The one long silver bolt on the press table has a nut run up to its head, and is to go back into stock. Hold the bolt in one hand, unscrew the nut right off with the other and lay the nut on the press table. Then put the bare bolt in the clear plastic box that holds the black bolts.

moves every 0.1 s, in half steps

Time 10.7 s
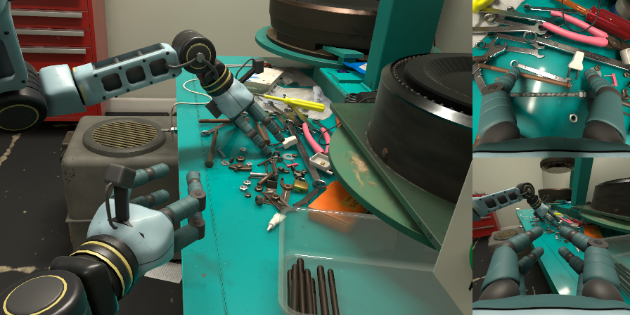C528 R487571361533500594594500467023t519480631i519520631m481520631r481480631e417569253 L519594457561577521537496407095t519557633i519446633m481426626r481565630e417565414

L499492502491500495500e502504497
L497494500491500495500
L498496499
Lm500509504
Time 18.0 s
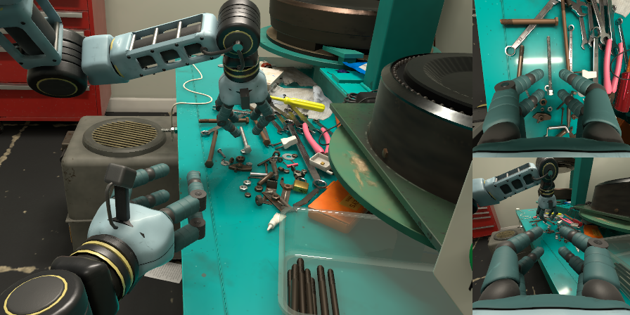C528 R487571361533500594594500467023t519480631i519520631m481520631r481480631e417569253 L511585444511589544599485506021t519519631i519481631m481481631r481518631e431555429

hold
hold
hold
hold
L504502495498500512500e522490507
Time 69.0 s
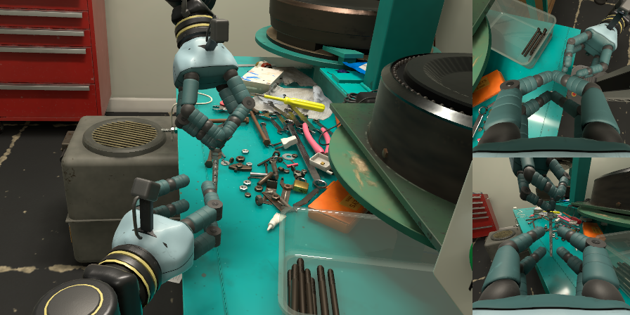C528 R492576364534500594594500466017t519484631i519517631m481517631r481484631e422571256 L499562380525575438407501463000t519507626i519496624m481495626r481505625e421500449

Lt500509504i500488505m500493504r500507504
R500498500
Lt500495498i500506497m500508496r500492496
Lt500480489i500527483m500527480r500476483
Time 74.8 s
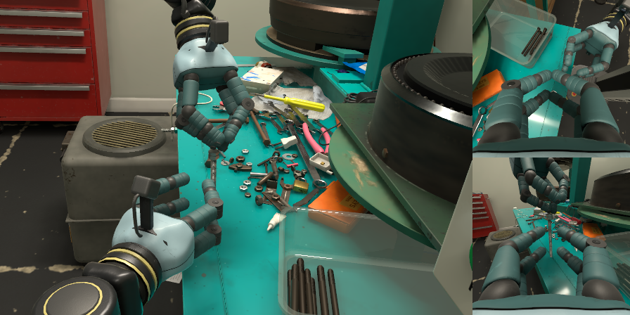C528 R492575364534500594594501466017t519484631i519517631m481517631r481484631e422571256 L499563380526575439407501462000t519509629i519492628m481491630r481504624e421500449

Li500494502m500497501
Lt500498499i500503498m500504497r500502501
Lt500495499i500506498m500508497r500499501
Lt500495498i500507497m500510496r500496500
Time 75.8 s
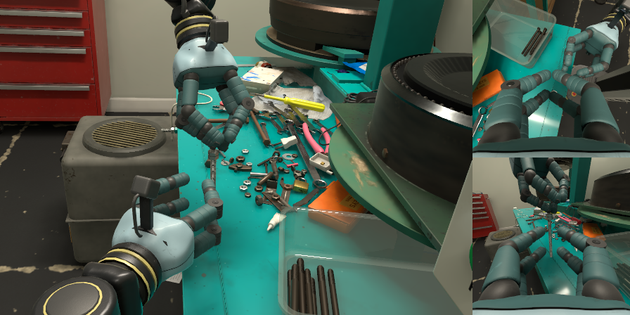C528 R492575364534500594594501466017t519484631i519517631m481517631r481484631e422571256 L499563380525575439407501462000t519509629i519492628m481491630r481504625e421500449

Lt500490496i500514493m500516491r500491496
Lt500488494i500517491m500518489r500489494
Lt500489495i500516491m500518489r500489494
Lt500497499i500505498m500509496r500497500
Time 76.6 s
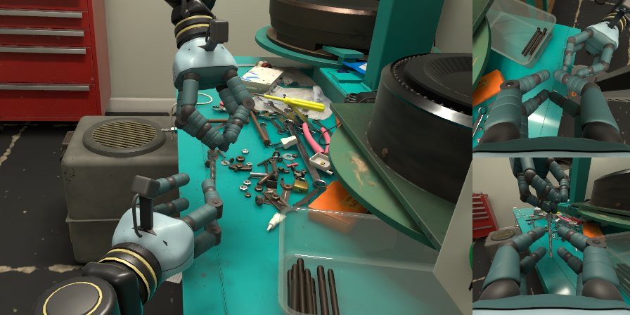C528 R492575364534500594594500466017t519484631i519517631m481517631r481484631e422571256 L499563380525575439407501462005t519510630i519490629m481490630r481504625e421500449

Lt500496498i500505498m500508497r500499501
Lt500495498i500507497m500510496r500497500
Lt500496499i500506498m500510496r500497501
Lt500496499i500506498m500510496r500496500
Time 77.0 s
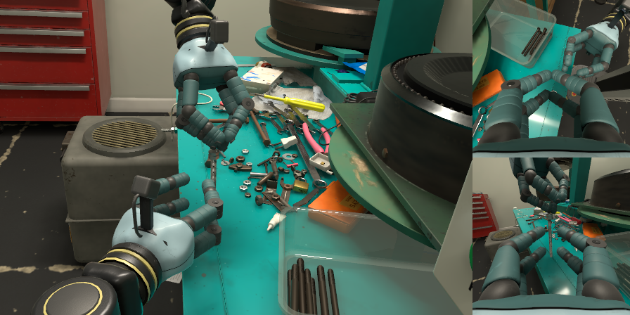C528 R492575364534500594594501466017t519484631i519517631m481517631r481484631e422571256 L499563380525575439407501462000t519507628i519494628m481492630r481503624e421500449

Lt500502502i500497502m500501500r500504504
Lt500504501i500495502m500500501r500507504
hold
Lt500492496i500512494m500516491r500492496
Lt500489495i500515492m500518489r500490495
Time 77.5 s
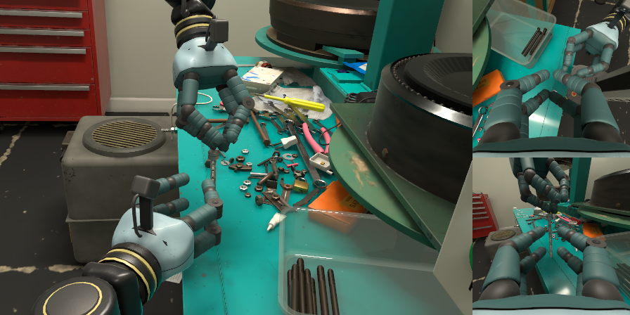C528 R492575364534500594594500466017t519484631i519517631m481517631r481484631e422571256 L499563380525575439407501462001t519508629i519492629m481492630r481503625e421500449

Li500515492m500517489r500490494
Lt500498499i500505498m500509495r500498500
Lt500504502i500495502m500499501r500507504
Lt500505502i500494502m500498501r500509505
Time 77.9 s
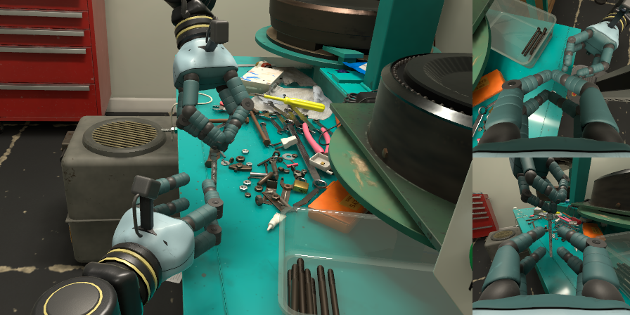C528 R492575364534500594594501466017t519484631i519517631m481517631r481484631e422571256 L499563380525575439407501462000t519506628i519494628m481492629r481502624e421500449

Lr500508504
Lt500498499i500502499m500505498r500502502
Li500505498m500507497r500500501
Lt500495498i500507497m500508496r500499500
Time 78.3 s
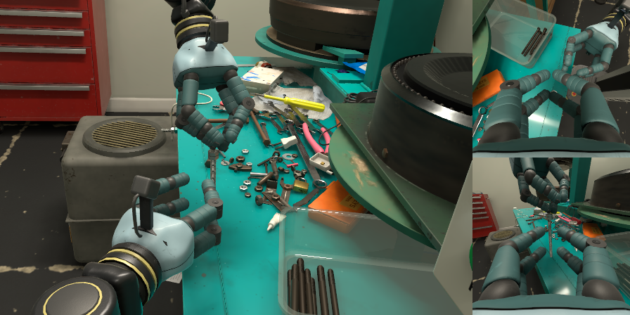C528 R492575364534500594594501466017t519484631i519517631m481517631r481484631e422571256 L499563380525575439407501462000t519508629i519492628m481491630r481503624e421500449

Li500506498m500508496r500498500
Lt500496498i500506497m500509495r500498499
Lt500499500i500501500m500505498r500502502
Lt500503501i500495502m500498501r500508504
hold
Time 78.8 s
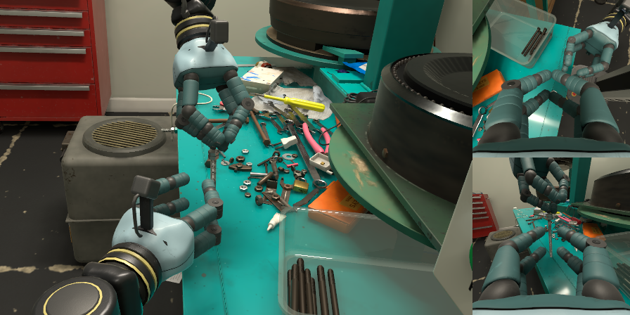C528 R492575364534500594594501466017t519484631i519517631m481517631r481484631e422571256 L499563380525575439407501462000t519508629i519492629m481491630r481504624e421500449

hold
Lt500490496i500514493m500516491r500491496
Lt500489495i500517492m500519490r500488495
Lt500490495i500516491m500518489r500488494
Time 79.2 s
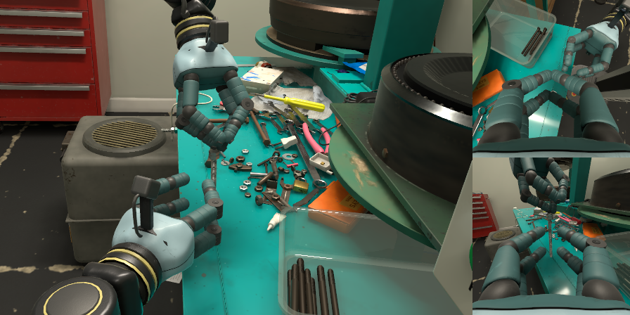C528 R492575364534500594594501466017t519484631i519517631m481517631r481484631e422571256 L499563380525575439407501462000t519506628i519495628m481493629r481502624e421500449

Lt500497498i500506497m500510495r500496499
Lt500504501i500496501m500500501r500506503
Lt500505502i500493502m500498501r500508504
Li500494502m500498501r500508504
Lt500499500i500501500m500504498r500502502
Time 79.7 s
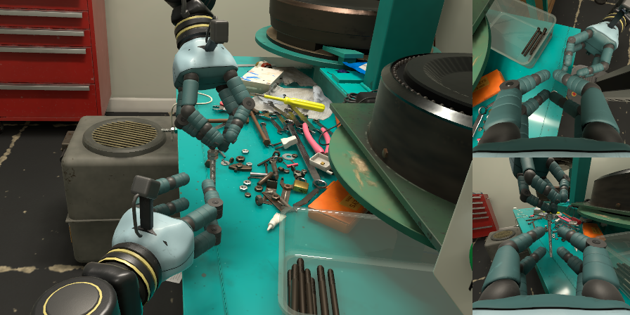C528 R492575364534500594594501466017t519484631i519517631m481517631r481484631e422571256 L499563380525575439407501462004t519510630i519490629m481491630r481505624e421500449

Lt500496498i500505498m500507496r500499501
Lt500495498i500507497m500509496r500497501
Li500506497m500509496r500497500
Lt500496499i500506498m500509496r500497500
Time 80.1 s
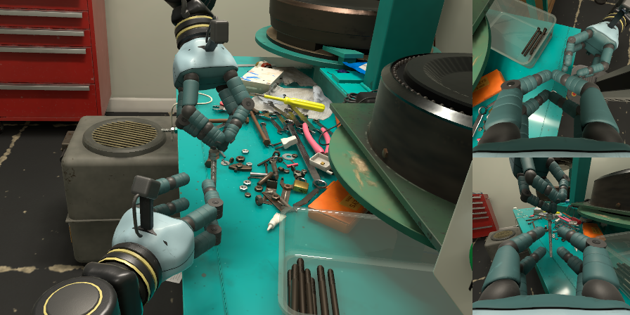C528 R492575364534500594594501466017t519484631i519517631m481517631r481484631e422571256 L499563380525575439407501462000t519507628i519494628m481492629r481503624e421500449

Lt500502501i500498501m500502499r500504503
Lt500503502i500495502m500499501r500507504
hold
Lt500494497i500510496m500513494r500495498
Lt500490495i500515493m500517491r500491496
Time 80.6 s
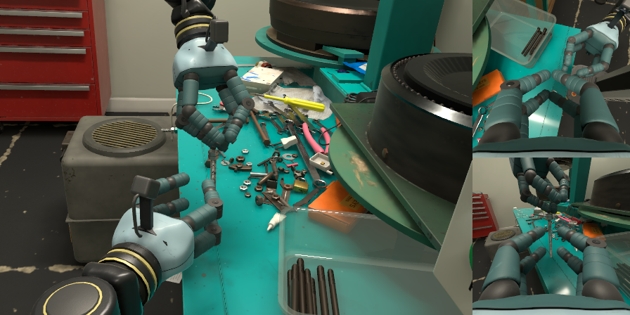C528 R492575364534500594594501466017t519484631i519517631m481517631r481484631e422571256 L499563380525575439407501462000t519507629i519494628m481492630r481503624e421500449

Lt500490495i500515493m500517490r500490495
Lt500497498i500506497m500510494r500497499
Lt500504501i500496501m500499500r500507503
Lt500505502i500494502m500498501r500509504
Li500494502m500498501
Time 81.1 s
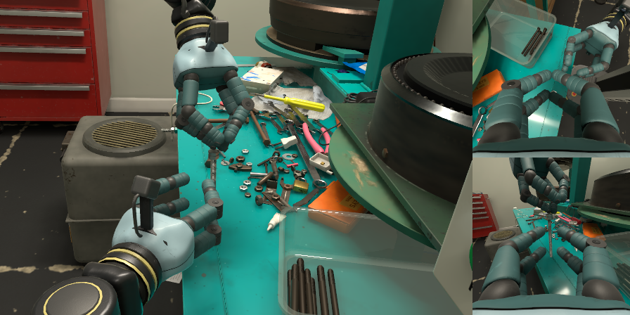C528 R492575364534500594594501466017t519484631i519517631m481517631r481484631e422571256 L499563380525575439407501462001t519509629i519492628m481491630r481504624e421500449

Lt500498499i500501499m500504498r500502502
Lt500496498i500505498m500507497r500499501
Lt500495498i500507497m500509496r500496501
Lt500496499i500506498m500509496r500496501
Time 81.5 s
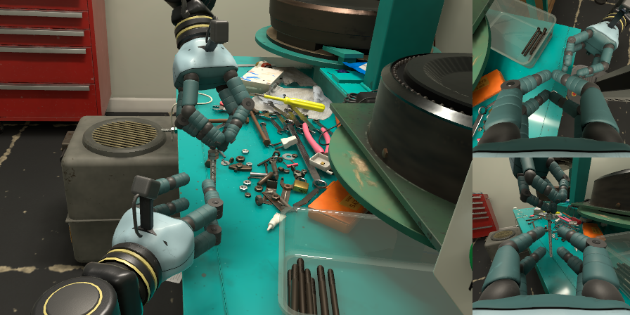C528 R492575364534500594594501466017t519484631i519517631m481517631r481484631e422571256 L499563380525575439407501462000t519508628i519493628m481492629r481504624e421500449

Lt500496499i500506498m500510496r500496500
Lt500503502i500496502m500501501r500506504
Li500495502m500500501
Lt500503501r500507504
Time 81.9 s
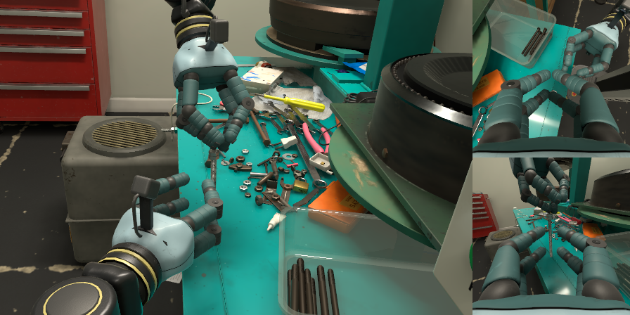C528 R492575364534500594594501466017t519484631i519517631m481517631r481484631e422571256 L499563380526575439407501462002t519509630i519491629m481490631r481503625e421500449

Lt500491495i500513493m500516490r500492496
Li500515492m500518489r500491495
Lt500491495i500515492m500517489r500490494
Lt500499499i500504498m500508496r500499500
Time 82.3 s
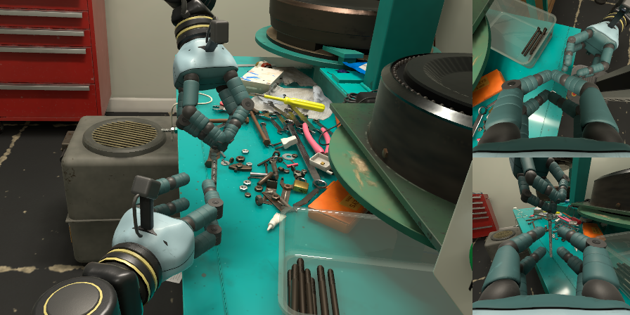C528 R492575364534500594594501466017t519484631i519517631m481517631r481484631e422571256 L499563380525575439407501462000t519506628i519494627m481492629r481502624e421500449

Lt500505502i500494502m500499501r500508504
Lm500499501
Lm500499501r500508504
Lt500498499i500502499m500505498r500502502
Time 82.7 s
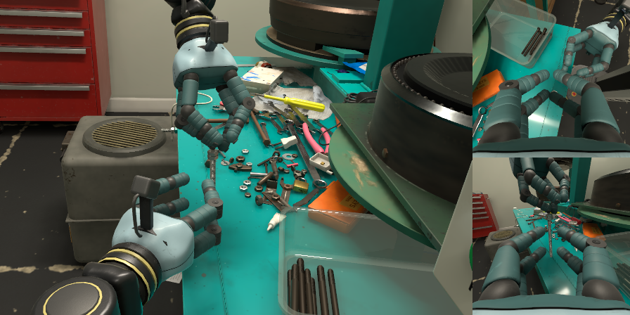C528 R492575364534500594594501466017t519484631i519517631m481517631r481484631e422571256 L499563380525575439407501462005t519510630i519490629m481490630r481504624e421500449

Lt500496498i500505498m500507496r500500501
Lt500495498i500507497m500508496r500498500
Lt500496499i500506498m500508496r500498500
Lt500496499i500506498m500509496r500497500
Lt500500501i500501500m500503498r500502502
R502502504t500497500i500502500m500502500r500497500 Lt500504501i500495502m500498501r500507504
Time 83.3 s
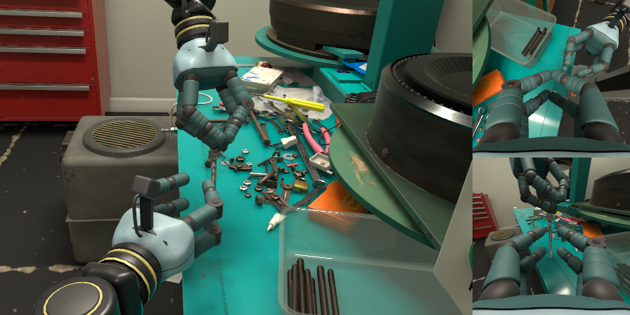C528 R492575364534500594594501466017t519484631i519517631m481517631r481484631e422571256 L499563380525575439407501462000t519507629i519494628m481492629r481503624e421500449

R508504522 L500504497
R513508541i500502500m500502500 Lt500500499i500501500m500503499r500504503
R518510555 L501504498t500490496i500515493m500516491r500491496
R519512559 L503504500t500489495i500516492m500518490r500490495
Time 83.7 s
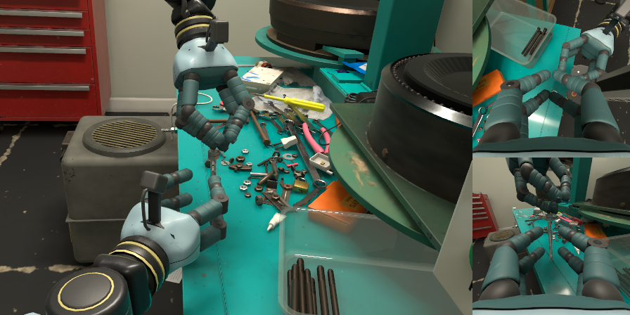C528 R494576369534499594594501466022t519481631i519519631m481519631r481481631e425573260 L499563380525575439407501462000t519507628i519494628m481492629r481503624e421500449

R518512555 Lt500491496i500514493m500517490r500490495
R517510549 Lt500496499i500507497m500510495r500497499
R515510542 Lt500503501i500497501m500500501r500506503
R511508534 Lt500505502i500494502m500497502r500509505
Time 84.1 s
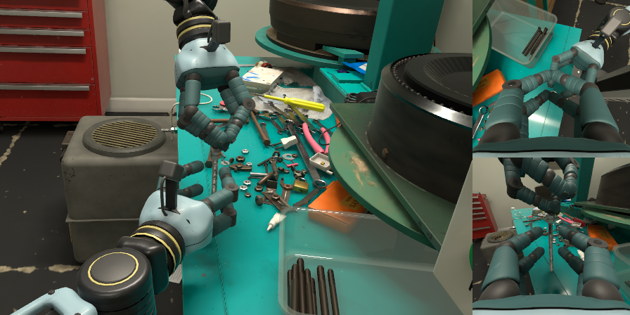C528 R497578378534500594594501466022t519481631i519519631m481519631r481481631e429574268 L500563380525575439407501462000t519507629i519494628m481492629r481503624e421501449

Lr500509504
R503502510 Lt500499500i500501499m500503498r500503502
Lt500496499i500505498m500507497r500499501
Lt500495498i500506497m500509496r500496501
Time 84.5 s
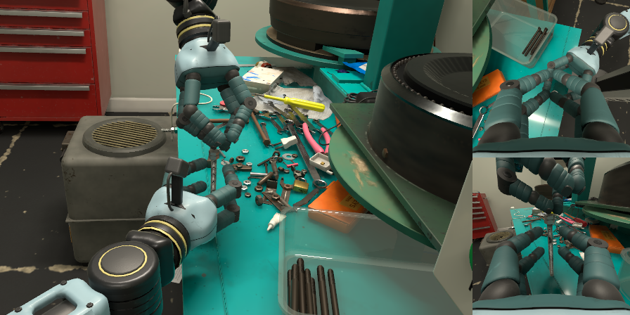C528 R498579381534500594594501466022t519481631i519519631m481519631r481481631e431574270 L500563380525575439407501462000t519508629i519492628m481492630r481504624e421501449

Lt500496498i500506498m500509496r500496500
Lt500496498i500506497m500510495r500496499
Lt500502501i500498501m500502499r500504503
Lt500504502i500495502m500499501r500507504
Lt500503501
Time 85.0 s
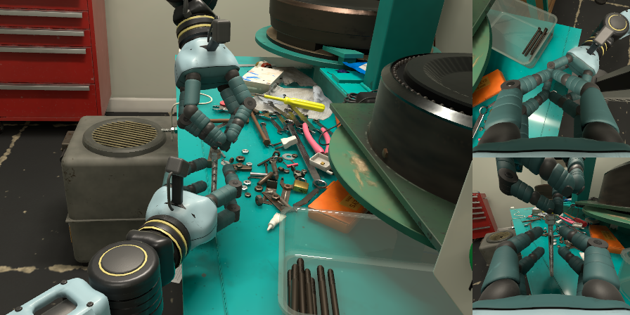C528 R498579381534500594594501466022t519481631i519519631m481519631r481481631e431574270 L500563380526575439407501462002t519509630i519491629m481491630r481503625e421501449

Lt500492496i500511495m500514492r500493497
Lt500490495i500515493m500517490r500491495
Lt500490496i500515493m500517490r500490495
Lt500497499i500506497m500510495r500497499
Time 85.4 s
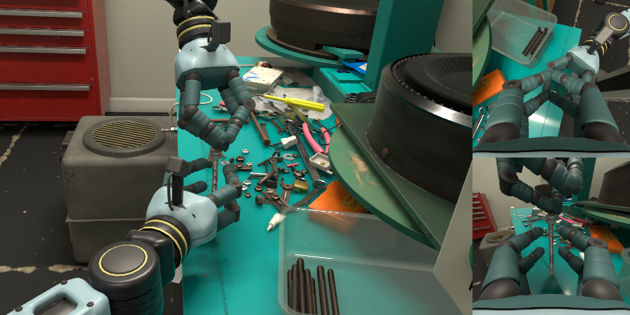C528 R498579381534500594594501466022t519481631i519519631m481519631r481481631e431574270 L500563380525575439407501462000t519506628i519495628m481493629r481502624e421501449

Lt500504502i500496502m500500501r500506504
Lt500505501i500494502m500498501r500508504
Lt500504501m500498501r500508504
Lt500499499i500501499m500504498r500502502
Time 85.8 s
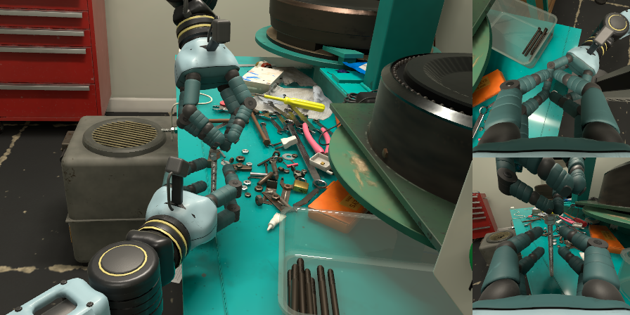C528 R498579381534500594594501466022t519481631i519519631m481519631r481481631e431574270 L500563380526575439407501462005t519510630i519490629m481490630r481504625e421501449

Lt500496499i500505498m500506497r500500501
Lt500495498i500507497m500508496r500499500
Lt500496499i500506498m500508496r500498500
Lt500496498i500506497m500509495r500498499
Lt500502501i500497501m500500501r500506503
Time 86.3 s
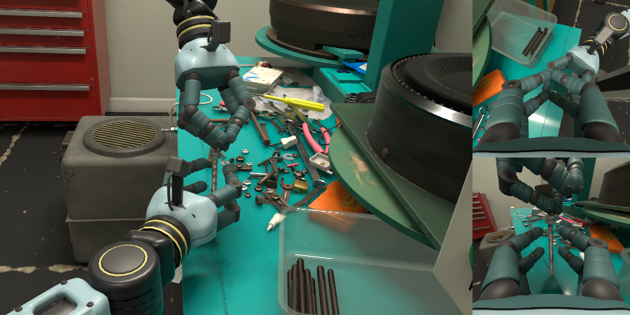C528 R498579381534500594594501466022t519481631i519519631m481519631r481481631e431574270 L500563380525575439407501462000t519507628i519494628m481492629r481503624e421501449

Lt500503501i500495502m500498501r500508504
hold
Lt500492496i500512494m500514491r500493496
Lt500490495i500515492m500517490r500489495
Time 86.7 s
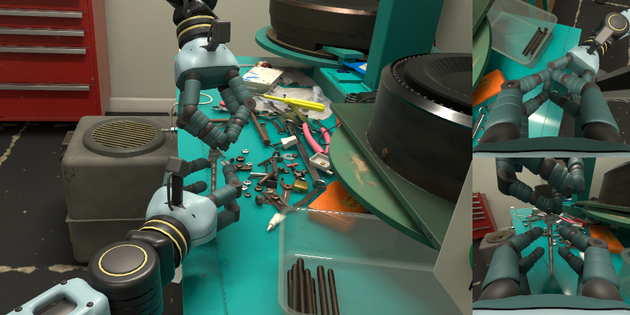C528 R498579381534500594594501466022t519481631i519519631m481519631r481481631e431574270 L500563380525575439407501462000t519508629i519492629m481492629r481504624e421501449

Li500515492m500517490r500489495
Lt500498500i500504499m500507498r500498501
Lt500505502i500494502m500497502r500507505
Lt500505502i500494502
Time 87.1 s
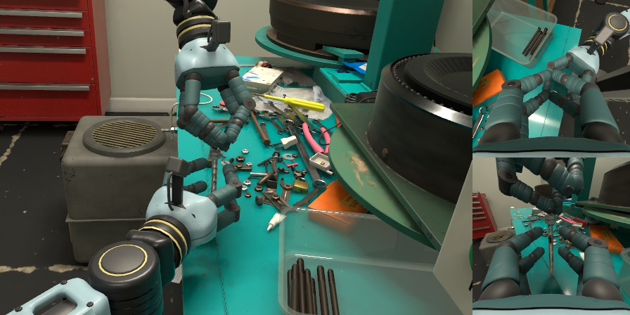C528 R498579381534500594594501466022t519481631i519519631m481519631r481481631e431574270 L500563380526575439407501462000t519508629i519492628m481491630r481504624e421501449

Lr500507504
Lt500497499i500503498m500506497r500501501
Lt500495498i500506497m500508496r500499500
Lt500495498i500508497m500509496r500498500
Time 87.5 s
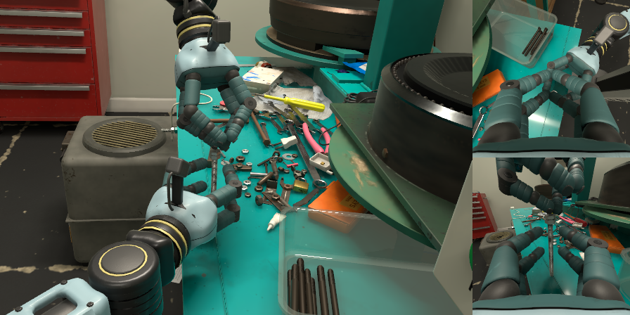C528 R498579381534500594594501466022t519481631i519519631m481519631r481481631e431574270 L500563380525575439407501462000t519507628i519493627m481492629r481503624e421501449

Lt500496499i500506498m500509496r500497500
Lt500497499i500505498r500498500
Lt500503501i500495502m500498501r500507504
Rt500506500i500495500m500495500r500505500 Lt500504501
Lt500503501r500507504
Rt500506500i500495500m500495500r500505500 Lt500491496i500513494m500515491r500492496
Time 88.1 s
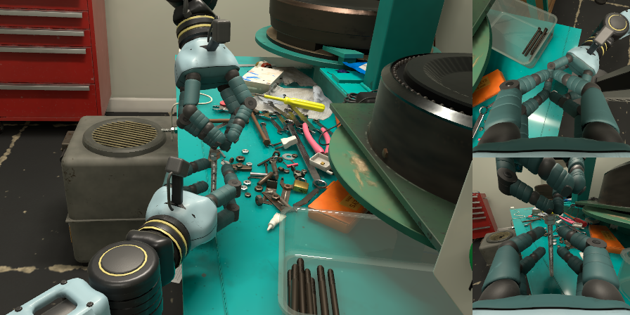C528 R498579381534500594594501466015t519485631i519516631m481516631r481484631e431574270 L500563380526575439407501462004t519510629i519490629m481490630r481504625e421501449

Rt500506500i500495500m500495500r500505500 Lt500489495i500516492m500518490r500489495
Rt500506500i500495500m500495500r500505500 Lt500490495i500516492m500518489r500489494
Rt500506500i500495500m500495500r500505500 Lt500498499i500504498m500508496r500498500
Rt500500499i500495500m500495500r500505500 Lt500505502i500494502m500498501r500507504
